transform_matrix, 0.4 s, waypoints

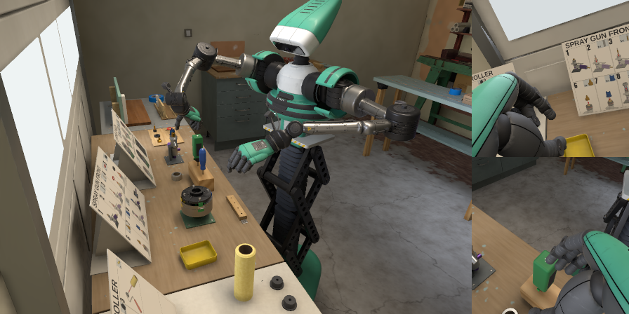R 429 -240 302, 5 -49 -87, -100 -8 -1, 59, tips 15 10 125, 21 84 126, 4 84 125, -12 84 122, -28 86 109. L 505 225 321, 26 -38 -89, -95 5 -31, 13, tips 15 -27 124, 15 -67 126, 7 -43 74, -10 -41 66, -22 -39 60. Base. Camera 1074 959 832, -55 -71 -45, -80 60 3
right matrix: 0.062 -0.997 0.045 0.429 -0.869 -0.076 -0.489 -0.240 0.491 -0.009 -0.871 0.302; gripper: 0.059; thumb: 0.015 0.010 0.125; index: 0.021 0.084 0.126; middle: 0.004 0.084 0.125; ring: -0.012 0.084 0.122; little: -0.028 0.086 0.109
left matrix: -0.162 -0.951 0.264 0.505 -0.922 0.051 -0.383 0.225 0.351 -0.305 -0.885 0.321; gripper: 0.013; thumb: 0.015 -0.027 0.124; index: 0.015 -0.067 0.126; middle: 0.007 -0.043 0.074; ring: -0.010 -0.041 0.066; little: -0.022 -0.039 0.060
base: 0.000 0.000 0.000

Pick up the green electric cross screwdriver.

right matrix: -0.376 -0.915 -0.146 0.407 -0.847 0.403 -0.347 -0.246 0.376 -0.007 -0.926 0.294; gripper: 0.058; thumb: 0.015 0.011 0.124; index: 0.021 0.083 0.125; middle: 0.004 0.084 0.126; ring: -0.012 0.085 0.122
left matrix: -0.163 -0.951 0.263 0.505 -0.923 0.053 -0.382 0.225 0.350 -0.305 -0.886 0.320; thumb: 0.015 -0.028 0.124; index: 0.015 -0.067 0.125; middle: 0.006 -0.043 0.074; ring: -0.010 -0.041 0.065; little: -0.021 -0.039 0.060
